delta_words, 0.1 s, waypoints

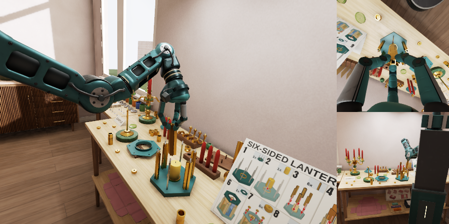R 38 243 566, 3 100 -1, -65 3 76, 8, tips 0 -13 152, 12 7 152, -8 5 152. Base. Camera 544, 3 33 95, 100 -9 0

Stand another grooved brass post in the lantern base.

R right 1 tipnear 1 cw 1 tipleft 1 open 4t501521488i476481481m523486483 B499500500
